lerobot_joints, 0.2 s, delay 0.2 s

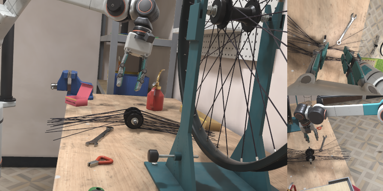R joints -17 37 100 -15 94 -114, 734 145 161, 0 -27 -96, -76 -63 18, 48. Torso joints 18. Camera 1302 -673 275, -52 84 -15, 84 54 10
{"j1.pos": -16.8, "j2.pos": 37.5, "j3.pos": 100.5, "j4.pos": -15.1, "j5.pos": 94.3, "j6.pos": -114.4, "grip.pos": 40, "t1.pos": 18.2}

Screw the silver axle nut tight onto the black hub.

{"done": true}
